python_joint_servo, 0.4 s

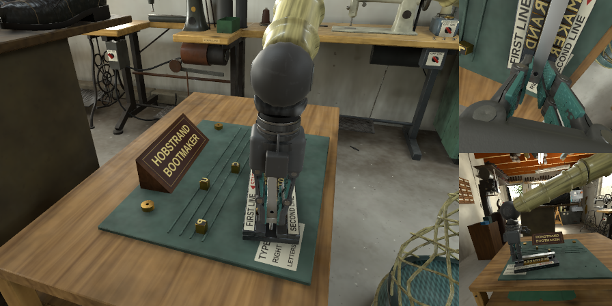R joints 106 -4 69 90 -73 -68 -10, 620 299 75, -1 1 -100, -99 -13 0, 18. Torso joints 499. Base. Camera 584 729 432, 22 -84 -50, -97 -25 0
arm.servo_j([1.846, -0.068, 1.199, 1.576, -1.271, -1.185, -0.167])
arm.gripper.move(0.018)
torso.move(0.499)
base.move(0.000, 0.000, 0.000)

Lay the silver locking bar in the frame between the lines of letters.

arm.servo_j([1.921, -0.115, 1.132, 1.668, -1.445, -1.124, 0.016])
arm.gripper.move(0.000)
torso.move(0.500)
